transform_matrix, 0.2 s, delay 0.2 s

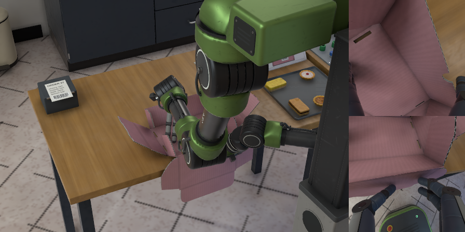R 417 -20 810, 54 -30 -79, -22 -95 21, 45, tips 0 -32 146, 12 31 146, -12 30 147. L 645 30 818, 15 -13 -98, 74 -64 20, 126, tips 0 102 127, 12 -104 127, -12 -104 128. Base. Camera -667 764 2009, 69 -38 -62, -49 -87 -1
right matrix: 0.815 -0.219 0.537 0.417 -0.060 -0.953 -0.297 -0.020 0.577 0.210 -0.790 0.810; gripper: 0.045; thumb: 0.000 -0.032 0.146; index: 0.012 0.031 0.146; middle: -0.012 0.030 0.147
left matrix: 0.649 0.745 0.154 0.645 0.760 -0.636 -0.131 0.030 0.000 0.202 -0.979 0.818; gripper: 0.126; thumb: 0.000 0.102 0.127; index: 0.012 -0.104 0.127; middle: -0.012 -0.104 0.128
base: 0.000 0.000 0.000

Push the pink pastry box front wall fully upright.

right matrix: 0.857 -0.218 0.467 0.435 -0.086 -0.954 -0.287 -0.021 0.508 0.206 -0.836 0.849; gripper: 0.046; index: 0.012 0.030 0.146; middle: -0.012 0.031 0.147
left matrix: 0.656 0.734 0.178 0.641 0.755 -0.636 -0.160 0.030 -0.004 0.239 -0.971 0.811; thumb: 0.000 0.103 0.126; index: 0.012 -0.102 0.129; middle: -0.012 -0.102 0.128
